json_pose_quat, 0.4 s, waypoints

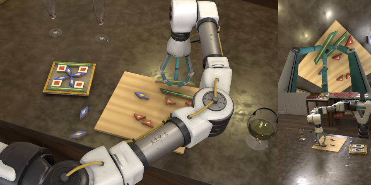R 707 -233 871, 0 0 -100, -97 -26 0, 21, tips 0 -17 200, 14 9 200, -15 9 199. Base. Camera -239 -502 1820, 64 28 -72, 40 -92 0
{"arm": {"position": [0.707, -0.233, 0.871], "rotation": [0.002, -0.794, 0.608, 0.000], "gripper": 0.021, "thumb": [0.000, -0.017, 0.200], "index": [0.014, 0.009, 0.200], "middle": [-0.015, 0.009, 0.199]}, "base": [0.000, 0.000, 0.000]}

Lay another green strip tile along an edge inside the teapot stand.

{"arm": {"position": [0.681, -0.129, 0.879], "rotation": [0.002, -0.920, 0.392, 0.000], "gripper": 0.006, "thumb": [0.000, -0.011, 0.198], "index": [0.010, 0.004, 0.198], "middle": [-0.011, 0.006, 0.198]}}
